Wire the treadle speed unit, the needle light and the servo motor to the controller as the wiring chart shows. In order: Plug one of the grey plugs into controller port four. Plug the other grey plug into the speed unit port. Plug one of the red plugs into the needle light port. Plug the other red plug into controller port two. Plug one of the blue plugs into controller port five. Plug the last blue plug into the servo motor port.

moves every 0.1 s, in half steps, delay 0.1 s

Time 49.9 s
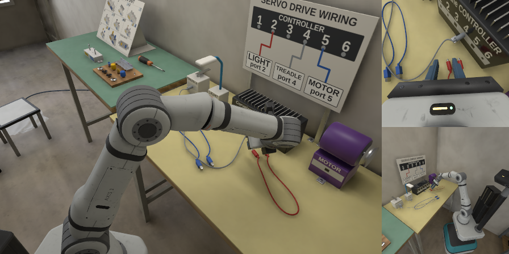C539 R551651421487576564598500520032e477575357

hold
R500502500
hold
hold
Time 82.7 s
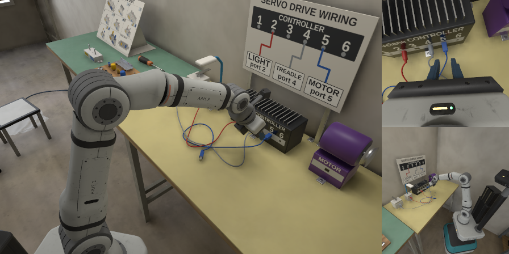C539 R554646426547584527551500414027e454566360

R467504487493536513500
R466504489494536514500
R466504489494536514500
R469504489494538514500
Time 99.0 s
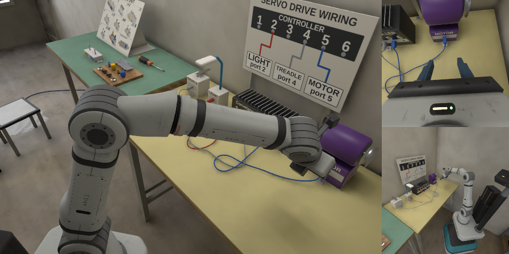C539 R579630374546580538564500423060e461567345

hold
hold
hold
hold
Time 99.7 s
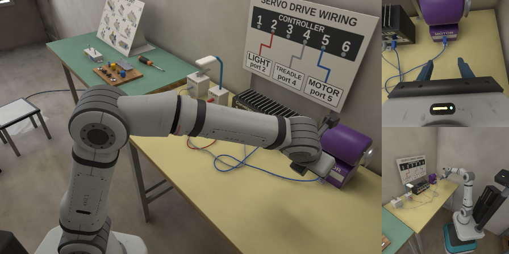C539 R579630374546580538564500423060e461567345

done
